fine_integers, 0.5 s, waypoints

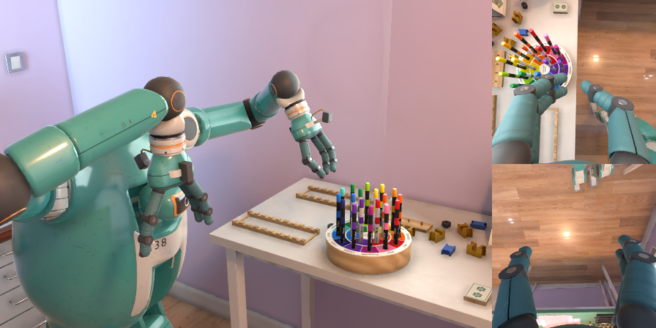R 303 -189 334, 0 0 -100, 18 98 -1, 126, tips 0 -75 146, 12 74 147, -12 74 147. L 389 347 274, 47 -9 -88, -21 -98 -1, 19, tips 0 19 146, 12 -18 147, -12 -17 146. Base. Camera 829 -924 764, -44 84 -33, 89 45 -5
30257,-18891,33424,-2786,-31274,78,12610,0,-7491,14558,1152,7364,14674,-1152,7364,14674,38883,34668,27357,29820,-3131,7681,1944,0,1881,14586,1152,-1801,14671,-1151,-1744,14617,0,0,0

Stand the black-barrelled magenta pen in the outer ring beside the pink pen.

done
